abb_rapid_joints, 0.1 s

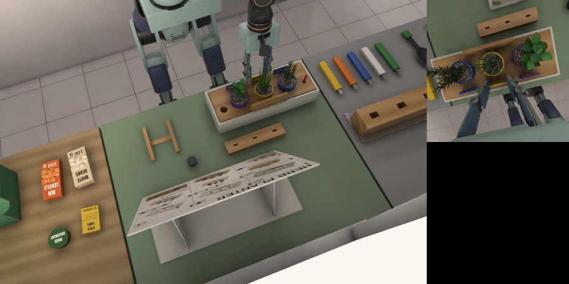R joints 36 45 77 122 118 -58 74, 431 154 93, 14 -2 -99, 0 -100 2, 45. Torso joints 354. Base. Camera 950 -140 891, -40 10 -91, 35 94 -5
MoveAbsJ [36.0,44.6,77.1,121.7,118.4,-58.0,74.4], vmax, fine, tool0;
g_MoveTo 44.9;
Set_torso [353.7];
Set_base [0.0,0.0,0.0];

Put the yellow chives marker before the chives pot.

g_MoveTo 59.9;
Set_base [0.1,0.1,0.0];
